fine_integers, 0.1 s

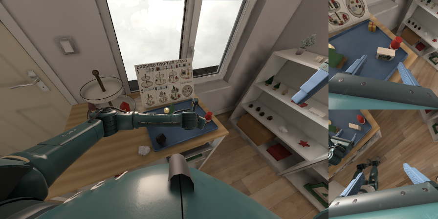R 328 -332 424, 0 0 -100, 0 -100 0, 110. L 510 -126 105, 63 -34 -70, -47 -88 1, 86. Base. Head 6 46. Camera 109 8 579, 69 7 -72, 11 -99 0
32785,-33222,42365,31414,-3,3,11000,51004,-12635,10464,26555,-6549,11062,8635,0,0,0,1053,7998

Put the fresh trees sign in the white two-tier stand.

32782,-33215,42367,31419,-4,2,11000,50940,-13125,10381,26463,-6690,10979,8635,5,-2,-1,1047,7971
